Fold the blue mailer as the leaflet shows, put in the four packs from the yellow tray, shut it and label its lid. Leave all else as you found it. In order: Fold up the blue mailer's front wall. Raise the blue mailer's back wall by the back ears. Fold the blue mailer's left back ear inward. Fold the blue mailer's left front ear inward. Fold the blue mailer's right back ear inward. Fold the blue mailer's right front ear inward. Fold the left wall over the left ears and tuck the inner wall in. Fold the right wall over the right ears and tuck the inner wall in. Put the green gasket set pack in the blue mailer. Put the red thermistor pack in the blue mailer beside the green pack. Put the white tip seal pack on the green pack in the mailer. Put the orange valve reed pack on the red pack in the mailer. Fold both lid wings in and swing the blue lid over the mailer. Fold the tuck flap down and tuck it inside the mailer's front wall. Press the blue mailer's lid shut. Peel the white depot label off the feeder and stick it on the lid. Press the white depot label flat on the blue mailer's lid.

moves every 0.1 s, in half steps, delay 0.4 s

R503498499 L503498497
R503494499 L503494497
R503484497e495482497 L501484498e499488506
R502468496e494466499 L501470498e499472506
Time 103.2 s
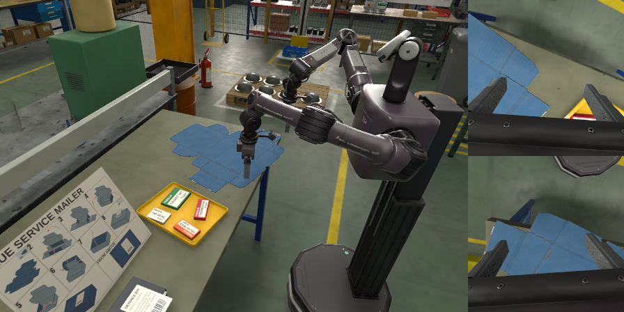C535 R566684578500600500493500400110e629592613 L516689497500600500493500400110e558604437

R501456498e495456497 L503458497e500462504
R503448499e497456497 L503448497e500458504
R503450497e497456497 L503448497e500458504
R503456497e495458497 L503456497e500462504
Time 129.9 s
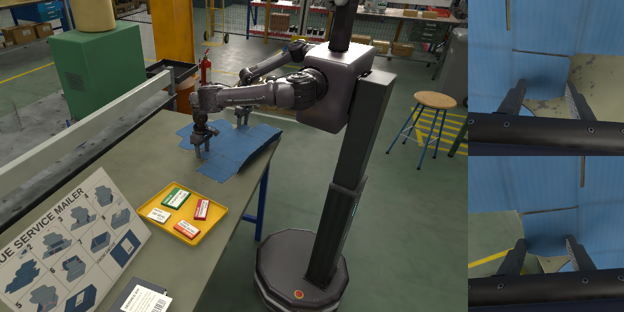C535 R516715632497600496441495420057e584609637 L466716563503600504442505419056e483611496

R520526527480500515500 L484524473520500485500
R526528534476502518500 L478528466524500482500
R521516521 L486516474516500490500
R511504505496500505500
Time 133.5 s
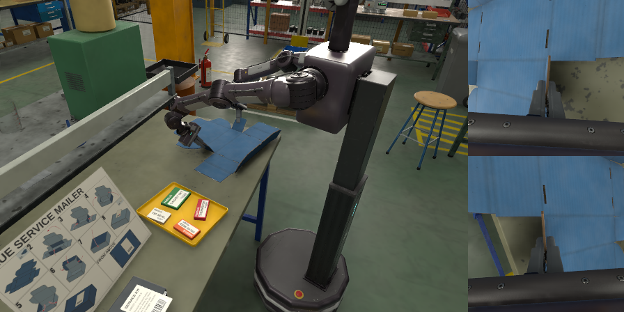C535 R511710628500576435452443433002e568620621 L468710568562576521453557433002e492618518

R510494492507500519500 L511496490515500511500
R516494490509498524500 L515496487519500516500e461488404
R516492490512498527500 L517494488522500519500e464500382
R514492489512498530500 L514492489523502522500e483512389
R517494488515496540500e617524557 L514494489532504526500e497522379
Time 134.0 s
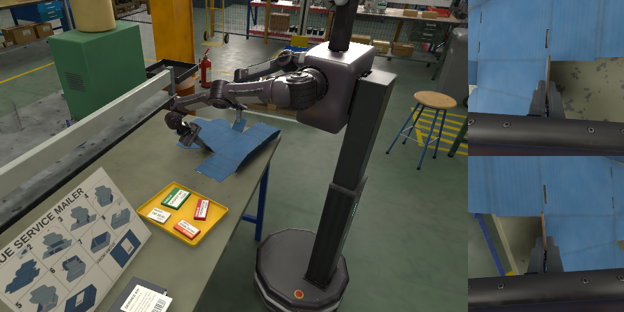C535 R511710628496577437455442432002e572617626 L468710568559577525451558435002e488617512

R519492491517492554500e636532545 L516494485547508533500
R522494490515486567500 L517496482556514537500
R523500493515478573500 L516500481562520538500
R520504494515470573500 L513504482565528537500
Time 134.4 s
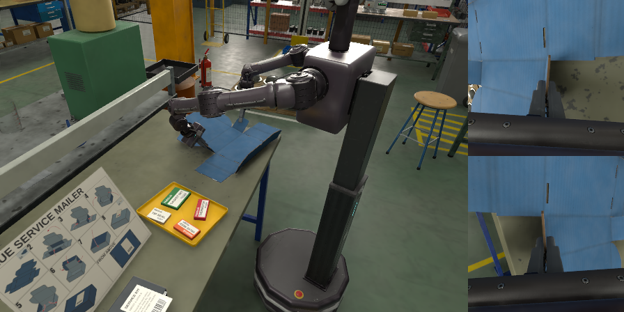C535 R514708627480580443468440427002e596618642 L470708565548580537441560446002e483618484

R520506496515464573500 L512508484564536538500
R517508497518458570500 L510510487561542539500
R512508497520452567500 L509508491557548540500
R510502498525448560500 L507504494549552542500
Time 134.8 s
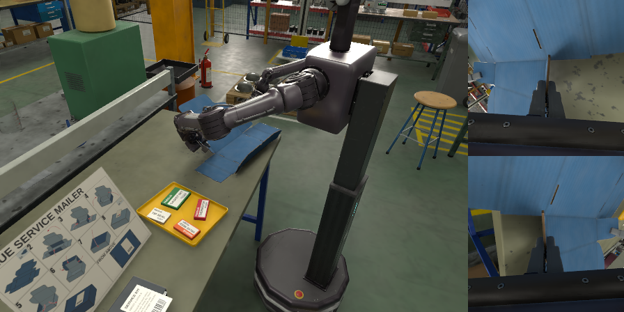C535 R519707626448567447509442419002e622624645 L473707561534567566421558481002e489621459

R505494498530446558500 L506496496544554547500
R503492495536442554500 L507492499538556551500
R501498494541442550500 L506498501532558555500
R500504491548442544500 L507504503526558558500
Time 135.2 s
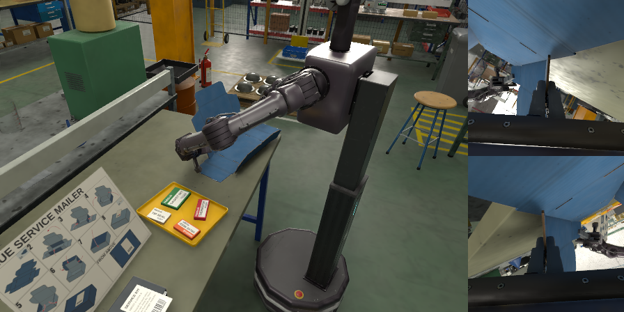C535 R522708626438542434559470425002e622628644 L474708558542542580410530532002e490626460

R498504490554442541500 L510506507521558565500
R495500487560446537500 L514502509514556568500
R495496482566448533500 L515498509508552572500
R496496480568454529500 L520498509504544572500e486422520
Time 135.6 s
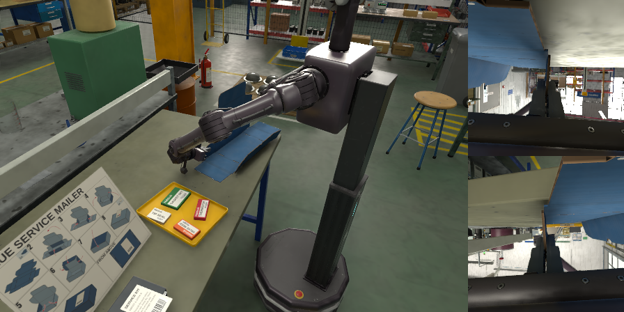C535 R523707626453538420588518457002e608623644 L474707557560538570430483569002e485622473

R499498479566464524500e494434508 L521500507501536569500e494442495
R499500478561472520500e516464508 L522502506497530563500e499468482
R499502479554478516500e521484507 L522502506495522557500e503486475
R499504484542486513500e519498507 L517504506495514544500e500500480
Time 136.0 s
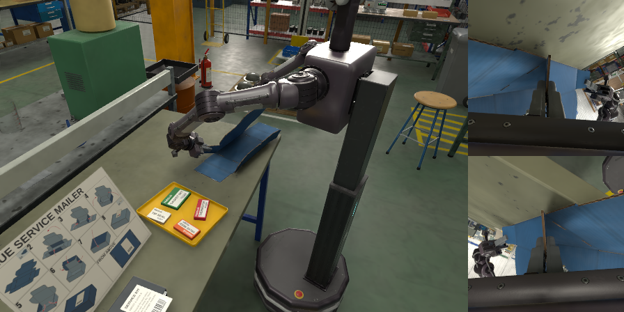C535 R523706624472559424587548505002e600611645 L476706558562559551476452584002e482609481

R499504488527492508500e512504503 L511506505498508528500e501508489
R499504493514498504500 L507506503500502513500e499510493
L504506502500500504500e498512499
Le500506504
